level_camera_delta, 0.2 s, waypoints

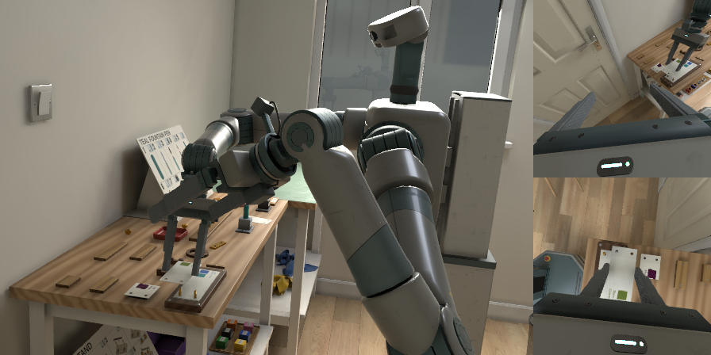R -164 502 1234, -8 93 -35, -98 -1 20, 59. L -109 261 882, -69 59 40, 59 15 79, 128. Base. Camera 1349, 1 22 98, 100 -7 0

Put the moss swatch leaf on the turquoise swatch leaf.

R530505499500498499497 L500500500500500500500 B500500500
